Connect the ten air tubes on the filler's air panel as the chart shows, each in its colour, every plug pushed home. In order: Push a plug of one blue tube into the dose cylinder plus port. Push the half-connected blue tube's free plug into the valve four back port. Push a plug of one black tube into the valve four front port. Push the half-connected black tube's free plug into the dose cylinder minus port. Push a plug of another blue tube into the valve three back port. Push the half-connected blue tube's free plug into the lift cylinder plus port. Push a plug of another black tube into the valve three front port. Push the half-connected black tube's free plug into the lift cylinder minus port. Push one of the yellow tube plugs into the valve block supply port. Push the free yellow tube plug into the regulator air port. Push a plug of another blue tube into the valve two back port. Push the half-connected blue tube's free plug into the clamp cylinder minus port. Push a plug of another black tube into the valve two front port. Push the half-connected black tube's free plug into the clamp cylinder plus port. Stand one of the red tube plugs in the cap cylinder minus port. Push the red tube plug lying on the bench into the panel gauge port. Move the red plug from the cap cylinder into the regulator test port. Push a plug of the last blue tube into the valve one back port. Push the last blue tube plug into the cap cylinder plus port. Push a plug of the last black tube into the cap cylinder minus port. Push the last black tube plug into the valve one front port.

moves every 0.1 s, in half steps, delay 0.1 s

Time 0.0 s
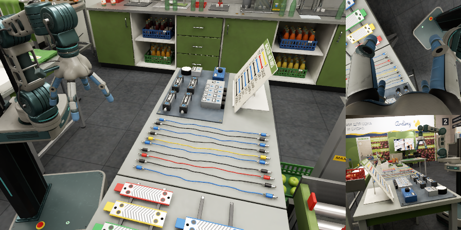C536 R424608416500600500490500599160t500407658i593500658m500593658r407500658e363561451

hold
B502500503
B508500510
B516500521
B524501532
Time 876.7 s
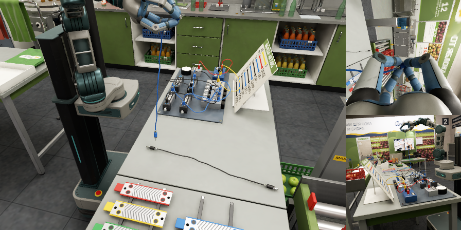C536 R502548436594529481506432427014t500480654i515500653m500513653r484500654e405561491

Rt499512494i492494496m496497499r519495488
Rt499512494i492494496m496497499r519494488
Rt499512494i492494496m496497499r519494488
Rt499512494i492494496m496497499r519494488
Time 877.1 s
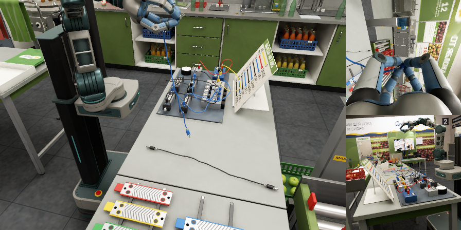C536 R502548436594529481506432427014t500480654i515500653m500513653r484500654e405561491

Rt499512494i492494496m496497499r519494488
Rt499512494i493494496m496498499r519494488
Rt499512494i493494496m496498499r519494488
Rt499512494i493494496m496498499r519494488
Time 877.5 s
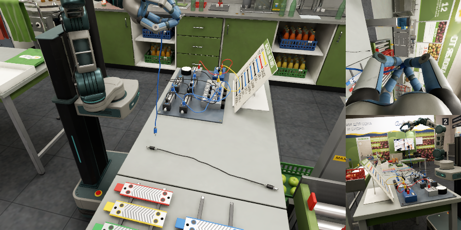C536 R502548436594529481506432427014t500480654i515500653m500513653r484500654e405561491

Rt499512493i493493496m495498499r519494487
Rt499512493i493493496m495498499r519494487
Ri493493496m495498499r518494488
Rt499511495i493493497m495498500r518494489
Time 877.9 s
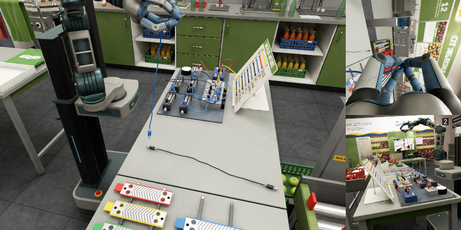C536 R502548436594529481506432427014t500481654i515500653m500513653r484500653e405561491

Rt499511495i493493497m495499500r518494489
Rt499511495i493493497m495499500r518494489
Rt499513493i493493496m495499499r519494488
Rt499509496i499494499m496503501r513495493
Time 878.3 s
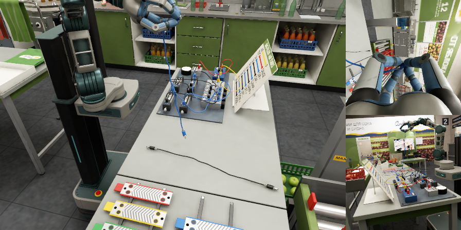C536 R502548436594529481506432427014t500481654i515500653m500514653r484500653e405561491

Rt499508497i499494500m496504502r511495494
Rt499508496i499494500m496503502r513495493
Rt499508496i499494500m496501501r515496492
Rt499509495i498495499m500492495r513496493
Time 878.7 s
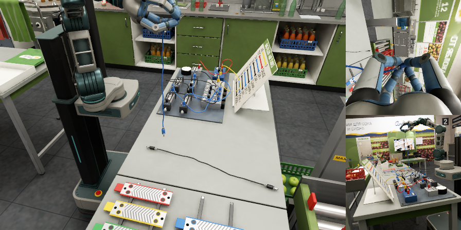C536 R502548436594529481506432427017t500480654i516500654m500517655r484500654e405561491

Rt499509496i498495499r513496493
Rt499508496i498494499m501497498r512495493
Rt499508496i497494499m501501501r513495493
Rt499508496i497494499m501502501r513495493
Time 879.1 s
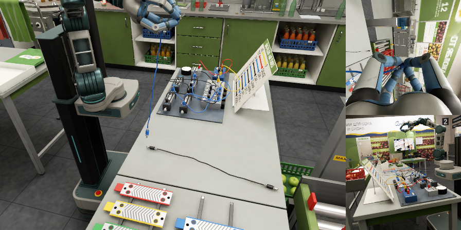C536 R502548436594529481506432427015t500480654i516500654m500514653r484500654e405561491

Rt499508496i497494499m501501501r513495493
Rt499508496i497494499m501501500r513495493
Rt499508496i498494499m501500500r513495493
Rt499508496i498494499m501500500r513495493
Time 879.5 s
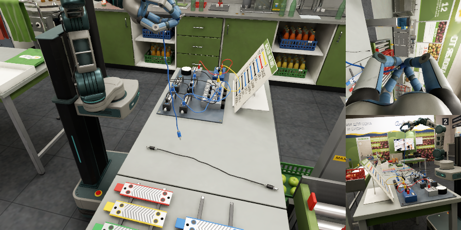C536 R502548436594529481506432427015t500480654i516500654m500515653r484500654e405561491

Rt499508496i498494499m501500500r513495493
Rt499508496i498494499r513495493
Rt499508496i498494499r513496492
Rt499508496i498494499r513496493
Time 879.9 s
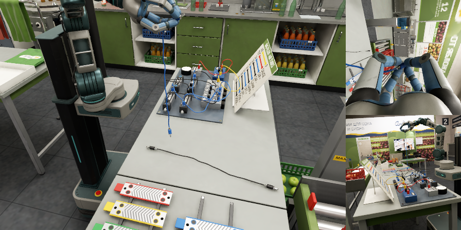C536 R502548436594529481506432427015t500480654i516500654m500515653r484500654e405561491

Rt499508496i497494499r513496493
Rt499508496i497494499r513496493
Rt499508496i497494499m500501501r513496493
Rt499508496i498494499r513496492
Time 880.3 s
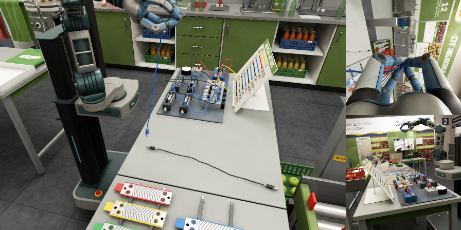C536 R502548436594529481506432427015t500480654i516500654m500515653r484500654e405561491

Rt499508496i498494499r513496492
Rt499508496i498494499r513496492
Rt499508496i498494499r513496493
Rt499508496i498494499r513496493
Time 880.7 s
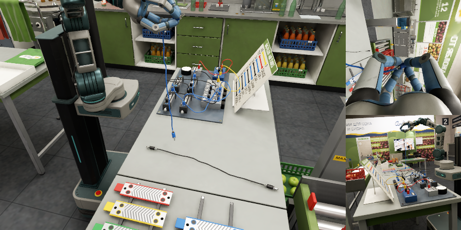C536 R502548436594529481506432427016t500480654i516500653m500516654r484500654e405561491

Rt499508496i498494499r513496493
Rt499508496i498494499r513496493
Rt499508496i498494499r514496492
Rt499508496i498494499r514496492
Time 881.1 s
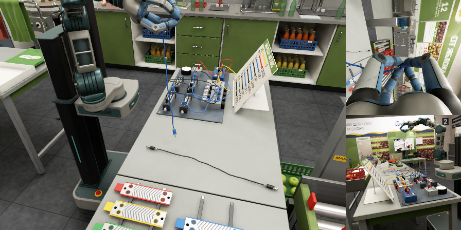C536 R502548436594529481506432427016t500480654i516500653m500516654r484500654e405561491

Rt499508496i498494499m499500500r514496492
Rt499508496i498494499m499500500r514496492
Rt499508496i498494499m499500500r514496492
Rt499508496i498494499m499500500r514496492
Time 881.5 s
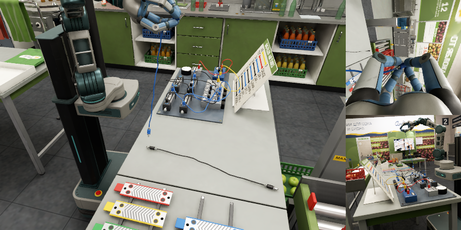C536 R502548436594529481506432427016t500480654i516500653m500516654r484500654e405561491

Rt499508496i498494499m499500500r514496492
Rt499508496i498494499m499500500r514496492
Rt499508496i498494499m499500500r514496492
Rt499508496i498494499m499500500r514496492
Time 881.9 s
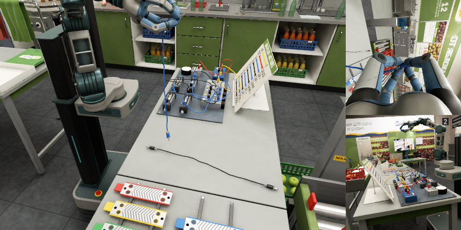C536 R502548436594529481506432427016t500480654i516500653m500516654r484500654e405561491

Rt499508496i498494500m499500500r514496492
Rt499508496i498494500m499500500r514496492
Rt499508496i498494499m499500500r514496492
Rt499508496i498494499m498500500r514496492
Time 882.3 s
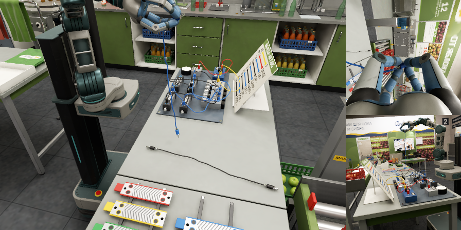C536 R502548436594529481506432427016t500480654i516500654m500516654r484500654e405561491

Rt499508496i498494499m498500500r514496492
Rt499508496i498494499m498500500r514496492
Rt499508496i498494499m498500500r514496492
Rt499508496i498494499m498500500r514496492
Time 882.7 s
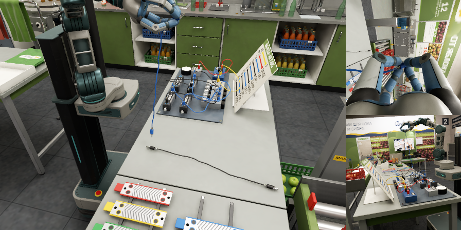C536 R502548436594529481506432427016t500480654i516500653m500516654r484500654e405561491

Rt499508496i498494500m498500500r514496492
Rt499508496i498494500m498500500r514496492
Rt499508496i498494500m498500500r514496492
Rt499508496i498494499m498500500r514496492
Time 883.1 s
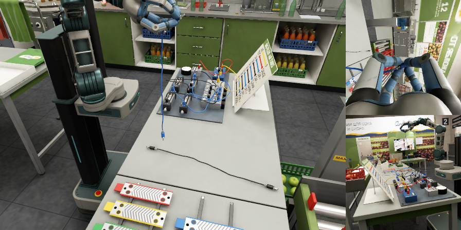C536 R502548436594529481506432427016t500480654i516500654m500516654r484500654e405561491

Rt499508496i498494499m498500500r514496492
Rt499508496i498494499m498500500r514496492
Rt499508496i498494499m498500500r514496492
Rt499508496i498494499m497500500r515496492
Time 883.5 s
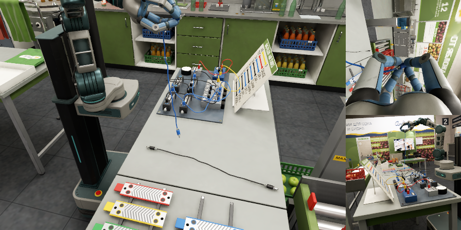C536 R502548436594529481506432427016t500480654i516500654m500516654r484500654e405561491

Rt499508496i498494499m497500500r515496491
Rt499508496i498494499m497500500r515496491
Rt499508496i498494499m497500500r514496491
Rt499508496i498494499m497501500r514496491
